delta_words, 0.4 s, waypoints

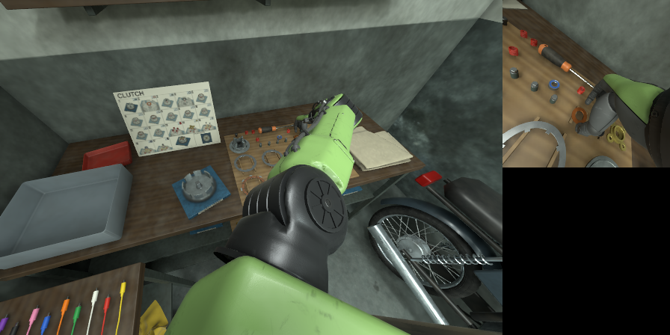R 256 598 696, -2 100 -5, -32 4 95, 28, tips 15 17 124, 15 77 125, 6 43 74, -10 40 66. Base. Head -66 52. Camera 646, 0 79 61, 100 0 0

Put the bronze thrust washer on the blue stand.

R left 1 down 9 away 1 tipaway 1 cw 2 open 1t500500500i500500500m500500500r500500501 B500500500
